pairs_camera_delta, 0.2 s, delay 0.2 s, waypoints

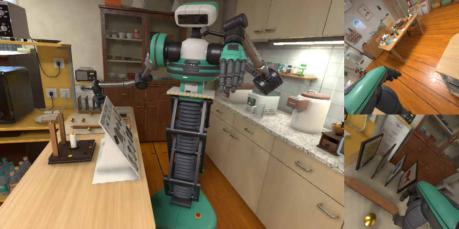R -585 -61 1538, -6 95 32, -14 -32 94, 20, tips 15 22 125, 15 71 125, 6 44 74, -10 41 66, -21 39 59. L 167 -94 627, -6 95 32, 23 -30 93, 96, tips 15 12 123, 21 -106 124, 4 -106 125, -13 -107 122, -28 -104 102. Base. Camera 1367, 6 -95 -32

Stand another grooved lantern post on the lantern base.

R: position x=+0 y=+0 z=-1 rotation rx=+0.2 ry=-0.2 rz=+0.1 grip=+1 thumb thumb_x=+0 thumb_y=+0 thumb_z=+0 index index_x=+0 index_y=+0 index_z=+0 middle middle_x=+0 middle_y=+0 middle_z=+0 ring ring_x=+0 ring_y=+0 ring_z=+0 little little_x=+0 little_y=+0 little_z=+0 | L: position x=+0 y=+0 z=+0 rotation rx=-0.1 ry=-0.1 rz=+0.0 | base forward=+0 left=+0 turn_left=+0.0
